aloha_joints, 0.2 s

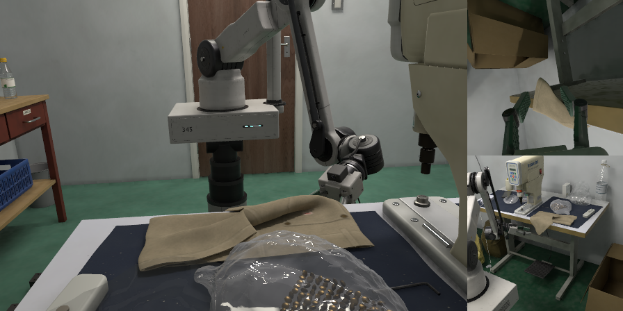R joints -30 67 162 -68 79 85, 738 153 684, 63 -69 -36, 73 68 0, 59. Torso joints 217. Base. Camera 1419 -24 1036, -96 4 -28, 5 100 -4
[-0.531, 1.170, 2.829, -1.195, 1.372, 1.489, 0.46, 0.217, 0.000, 0.000, 0.000]

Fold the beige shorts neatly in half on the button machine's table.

[-0.486, 1.308, 2.720, -1.351, 1.532, 1.558, 0.38, 0.217, 0.000, 0.000, 0.000]
